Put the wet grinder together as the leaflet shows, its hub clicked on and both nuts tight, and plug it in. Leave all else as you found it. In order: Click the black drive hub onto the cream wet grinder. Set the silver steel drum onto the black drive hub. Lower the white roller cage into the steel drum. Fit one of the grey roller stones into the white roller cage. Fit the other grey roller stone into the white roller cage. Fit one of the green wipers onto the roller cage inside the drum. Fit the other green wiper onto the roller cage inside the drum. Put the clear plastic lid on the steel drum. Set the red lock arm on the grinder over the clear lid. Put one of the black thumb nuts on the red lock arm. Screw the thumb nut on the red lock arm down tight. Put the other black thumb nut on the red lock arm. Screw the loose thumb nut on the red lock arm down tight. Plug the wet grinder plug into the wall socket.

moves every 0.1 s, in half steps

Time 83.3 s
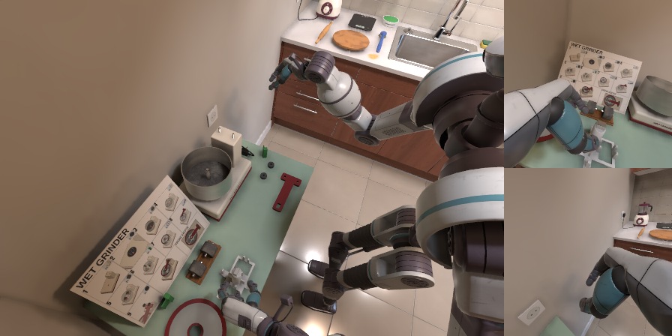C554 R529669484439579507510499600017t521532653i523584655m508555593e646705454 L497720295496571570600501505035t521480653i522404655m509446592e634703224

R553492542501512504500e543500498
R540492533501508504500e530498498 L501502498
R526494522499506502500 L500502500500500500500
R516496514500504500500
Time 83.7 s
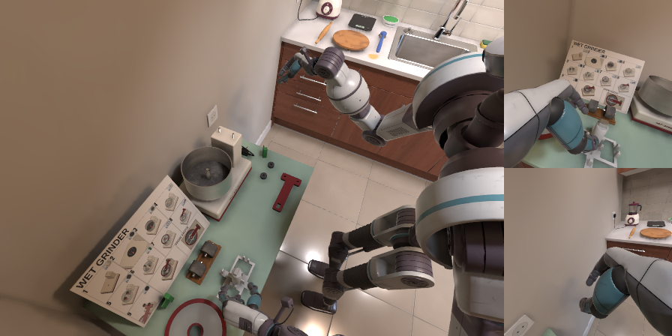C554 R540667493437577511517500599017t521532653i523584655m508555593e653706454 L498721293495571570600500506035t521480653i522404655m509446592e635703225

hold
hold
R500500500
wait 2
L499504510
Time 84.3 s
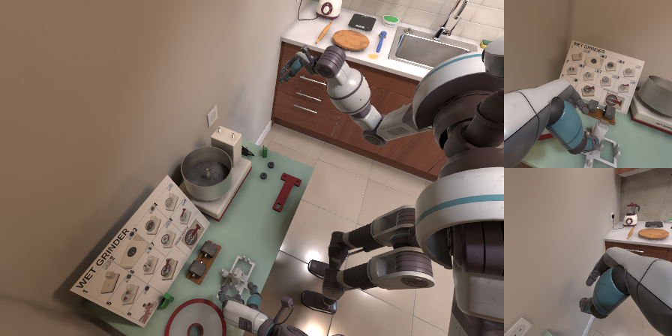C554 R541667494437577512518500598017t521532653i523584655m508555593e653705454 L497721293495571570600500506035t521480653i522404655m509446592e635703225

L495508520
L493514532
L494518536
L495522534
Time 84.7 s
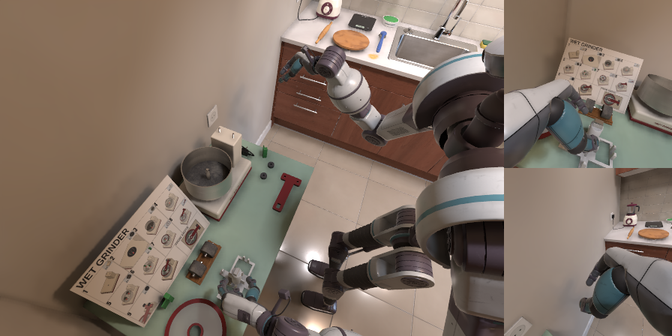C554 R541667494437577512518500598017t521532653i523584655m508555593e653705454 L496724299495571570600500506035t521480653i522404655m509446592e633706229

L497524528
L499520523
L501516517
L499510510
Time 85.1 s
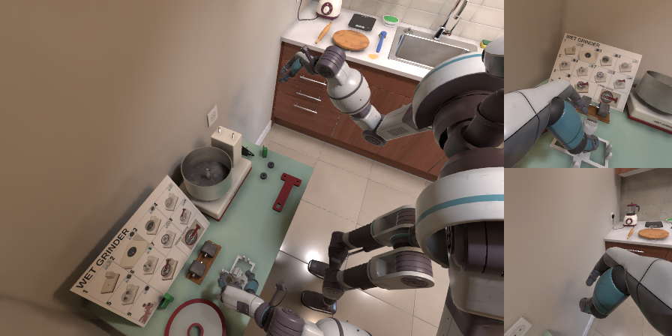C554 R541667494437577512518500598017t521532653i523584655m508555593e653705454 L496728304495571571600500506035t521480653i522404655m509446592e633708233

L500508506
hold
hold
hold
Lt500494500i500503500
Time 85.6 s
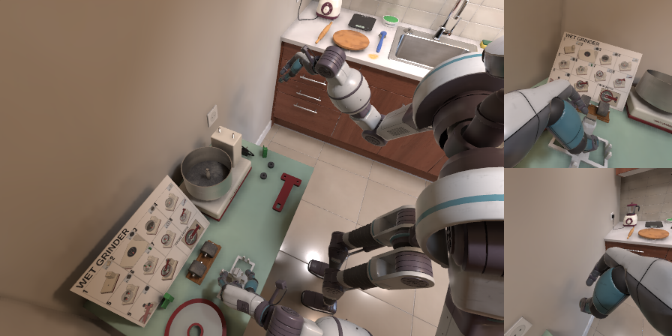C554 R541667494437577512518500598017t521532653i523584655m508555593e653705454 L496729305495571570600500506035t521480653i522404655m509446592e633709233

Lt500493500i500505500
Lt500493500
Lt500495500i501505500
Lt500496500i501505500
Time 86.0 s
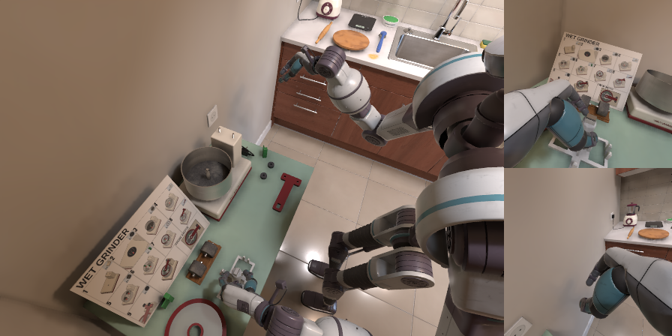C554 R541667494437577512518500598017t521532653i523584655m508555593e653705454 L496729305495571570600500506024t522472654i522409655m509446592e633709233

Lt500496500i501505500
Lt500496500i500505500
Lt500496500i500505500
Lt500495500i500505500
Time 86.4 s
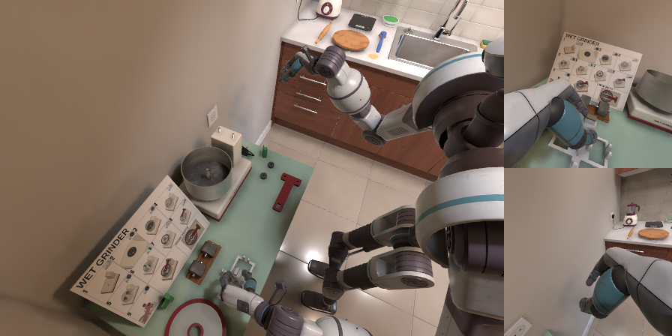C554 R541667494437577512518500598017t521532653i523584655m508555593e653705454 L496729305495571570600500506017t522468654i523415655m509446592e633709233

Lt500495500i501505500
Lt500497499i501503499
Lt500492498i501509498m500500498
Lt501486496i502514496m500501496
Lt501484496i502516496
Lt501483496i502516496m500500496
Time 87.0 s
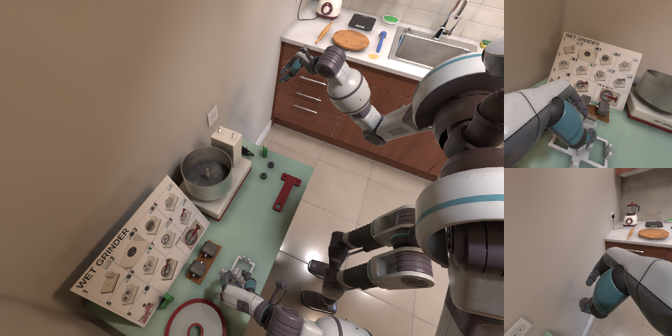C554 R541667494437577512518500598017t521532653i523584655m508555593e653705454 L496729305495571570600500506013t522466653i523417654m509447589e633709233

Lm500500496
Lm500500496
Lm500500496
hold
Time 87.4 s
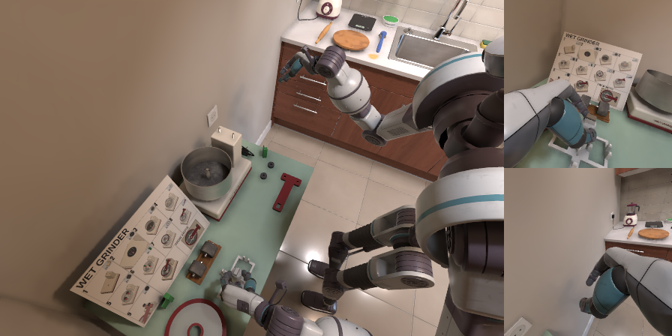C554 R541667494437577512518500598017t521532653i523584655m508555593e653705454 L496729305495571570600500506013t521465653i523417655m509446584e633709233

L500486500m500500496
L500464500
L499436502
L499416504t503484496m500499498
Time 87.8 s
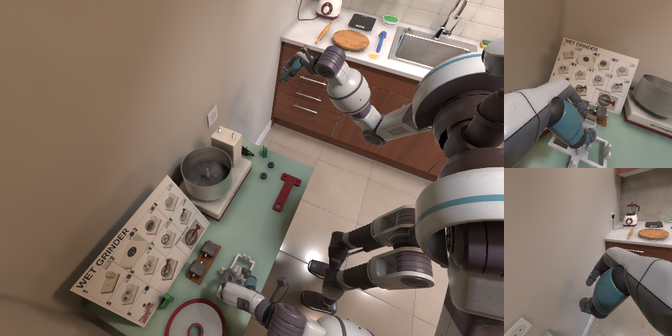C554 R541667494437577512518500598017t521532653i523584655m508555593e653705454 L496722305495571570600500506013t521465653i523417655m509446581e631708232

L496404507e463502491
L493398514e451504494
R500502500 L492398525m500499499e438506496
L489398532e425508498
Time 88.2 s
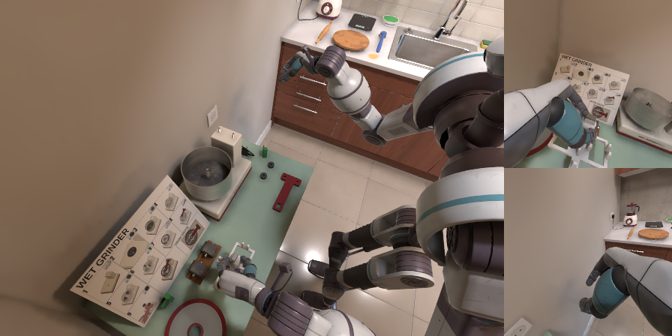C554 R541667494437577512518500598017t521532653i523584655m508555593e653705454 L494699309495571570600500507014t522465653i523417655m509445579e622709231

L486404540e412510504
L481404549
L481412557
L478418564
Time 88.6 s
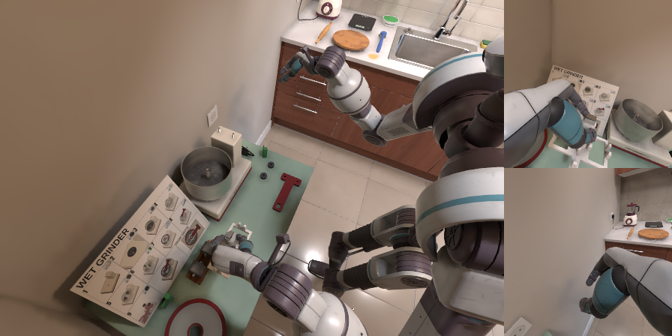C554 R541667494437577512518500598017t521532653i523584655m508555593e653705454 L491680320495571570600500507014t522465653i523417655m509445579e601711233

L475424572
L473432579
L472440583
L470446587
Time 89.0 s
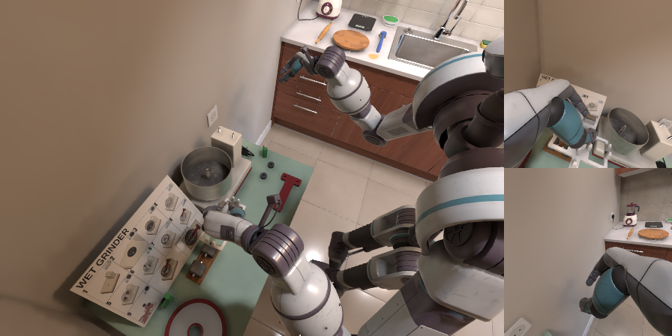C554 R541667494437577512518500598017t521532653i523584655m508555593e653705454 L485666337495571570600500506014t522465653i523417655m509445579e576711243

L469454591
L468462595
L469468597
L467476597
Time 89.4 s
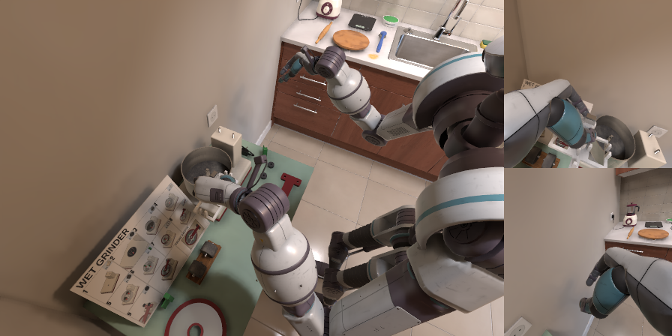C554 R541667494437577512518500598017t521532653i523584655m508555593e653705454 L478658357496571570600500506014t522465653i523417655m509445579e556709259

L466484598
L466492600
L468500601
L468510599
